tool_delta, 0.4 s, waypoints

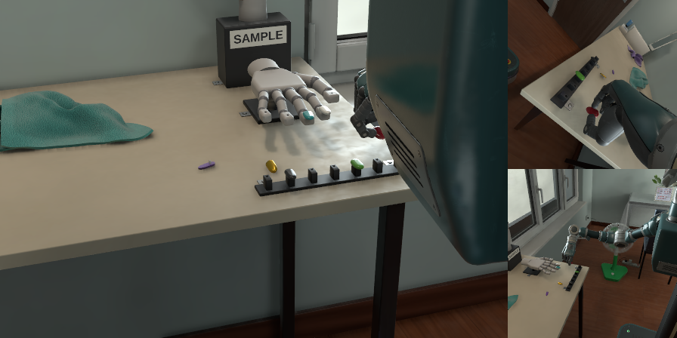R 182 506 1082, -11 99 7, -91 -7 -41, 5, tips 18 32 106, 18 60 107, 7 44 67, -10 42 60, -22 40 55. Base. Camera 534, -1 46 89, 100 2 0

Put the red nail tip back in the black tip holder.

R559505492485520516497t500502500i500497498m500500500r500500500l500500500 B500500500
